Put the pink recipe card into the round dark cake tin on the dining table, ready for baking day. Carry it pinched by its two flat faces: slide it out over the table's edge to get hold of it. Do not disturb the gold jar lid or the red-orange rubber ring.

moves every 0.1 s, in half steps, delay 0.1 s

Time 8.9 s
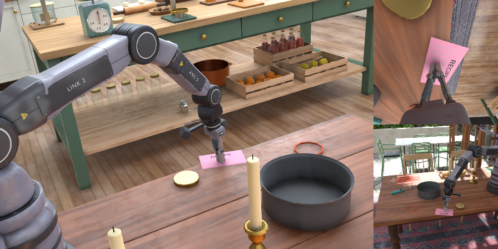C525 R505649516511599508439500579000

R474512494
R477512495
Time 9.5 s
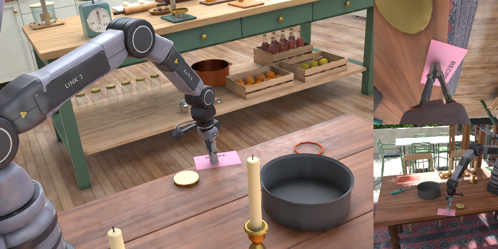C525 R500649515510599507439501579000

R484476509481492477500
R484484509479492473510
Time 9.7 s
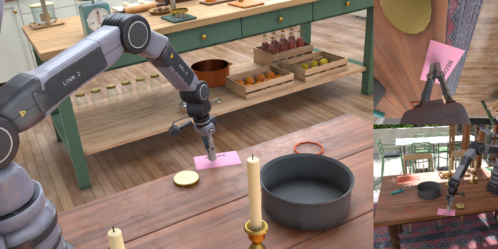C525 R498646516516599502437508577000

R484488512476492470506
R482490513476492470510
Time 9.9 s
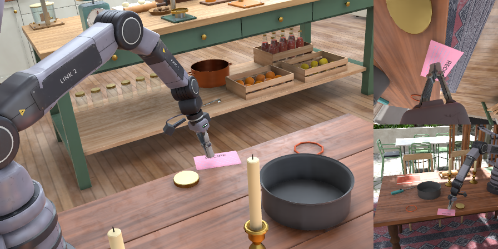C525 R497644517526597495436520574000

R480492514478490469500
R480492514478490469516
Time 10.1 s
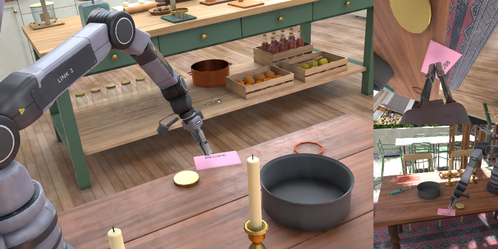C525 R495643518537592488437534570002

R478496513478492472500
R478498513478492472512
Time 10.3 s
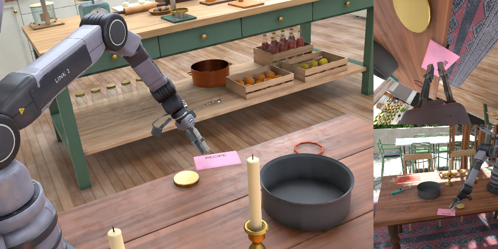C525 R492642520548586482439547564014

R476500515476492470500
R476502515476492470509
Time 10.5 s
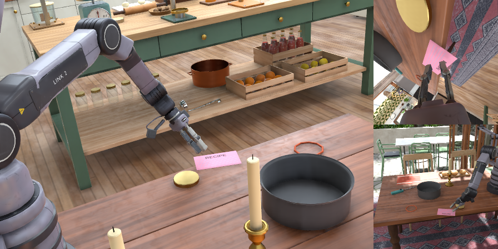C525 R490642521557579477443558558021

R476504515476490470500
R476504512476490470500
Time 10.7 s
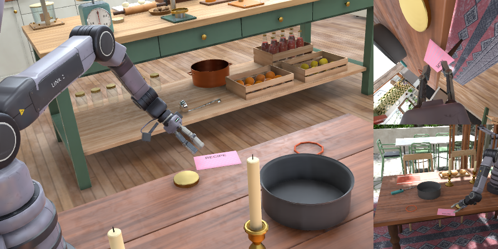C525 R487642523567569473448569550029

R478506511478492472500
R479510512478492472500
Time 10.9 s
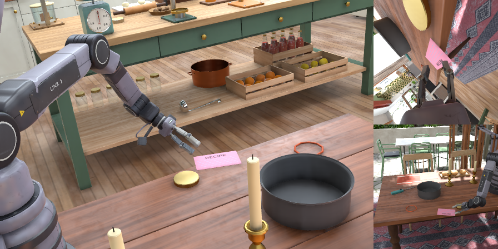C525 R485643524575559470455579542030

R481512511476492470500
R483512510476492470500
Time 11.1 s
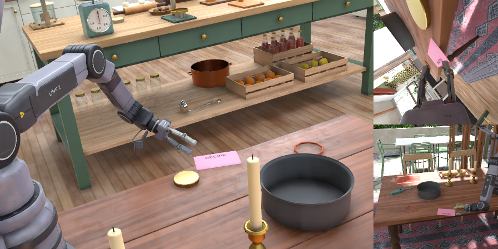C525 R483644525582548468463586534030

R486514508475490471500
R487516506478490472500
